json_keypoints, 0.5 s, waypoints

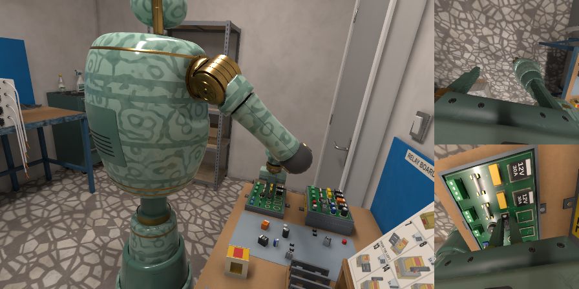R 415 -274 36, 1 0 -100, 35 -94 0, 13. L 363 437 439, 0 -1 -100, 0 -100 1, 110. Base. Camera -448 -634 554, 74 59 -32, 64 -77 7
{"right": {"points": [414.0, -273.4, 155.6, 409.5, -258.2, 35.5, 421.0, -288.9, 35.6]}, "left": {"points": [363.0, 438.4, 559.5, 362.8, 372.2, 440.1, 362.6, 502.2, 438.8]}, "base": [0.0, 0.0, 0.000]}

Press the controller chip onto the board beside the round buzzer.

{"right": {"points": [414.5, -273.3, 150.0, 411.9, -263.9, 30.0, 419.1, -283.0, 30.1]}, "left": {"points": [365.3, 437.2, 559.2, 364.8, 371.2, 439.8, 364.7, 501.2, 438.7]}, "base": [0.1, 0.0, 0.000]}
